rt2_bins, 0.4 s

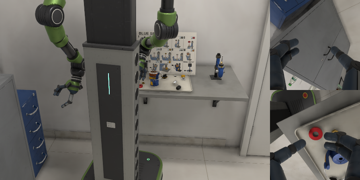R 236 -50 800, -5 0 -100, 99 -13 -5, 36, tips 0 -27 129, 12 26 130, -12 26 130. L -82 341 784, -23 66 -72, -54 -70 -47, 72, tips 0 45 145, 12 -44 146, -12 -44 146. Base. Camera -1352 -450 1567, 86 23 -45, 26 -97 0

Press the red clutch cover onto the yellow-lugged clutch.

0 129 128 122 128 128 128 183 128 128 128 128 128 128 128 128 128 128 128 128 128 128 128 108 128 128 128 128 128 128 128 128 128 128 128 128
